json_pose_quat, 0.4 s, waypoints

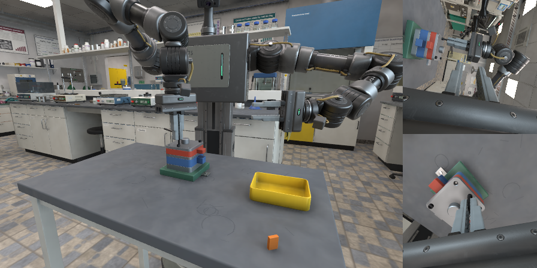R 448 6 127, 0 1 -100, 79 -61 0, 4. L 403 226 199, 26 -97 0, 0 0 100, 24. Camera 987 234 267, -94 -27 -23, -27 96 0
{"right": {"position": [0.448, 0.006, 0.127], "rotation": [0.003, -0.899, -0.439, -0.003], "gripper": 0.004}, "left": {"position": [0.403, 0.226, 0.199], "rotation": [0.701, 0.701, 0.093, 0.092], "gripper": 0.024}}

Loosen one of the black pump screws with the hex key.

{"right": {"position": [0.449, 0.005, 0.122], "rotation": [0.001, -0.834, -0.552, -0.001], "gripper": 0.000}, "left": {"position": [0.403, 0.226, 0.200]}}
